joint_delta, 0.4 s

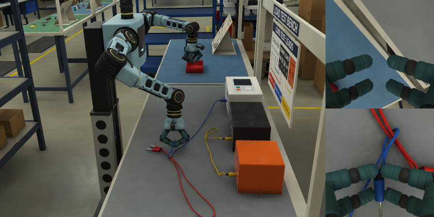R joints 38 92 -76 121 -122 65 40, 307 -437 21, 1 -22 -97, -100 -2 0, 2, tips 19 -9 108, 19 9 108, -19 13 108, -19 -13 109. L joints 108 96 -118 121 -97 82 -103, 355 403 141, 0 0 -100, -63 -77 0, 16, tips 19 16 109, 19 -16 109, -19 -16 109, -19 16 109. Torso joints 811. Base. Camera 431 -1755 776, -12 91 -40, 99 11 -4

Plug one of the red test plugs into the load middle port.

R501531503508513483449506t500497501i500504501m500500501r500501500 L500499500499500500500500t500499499i500501500m500500500r500500500
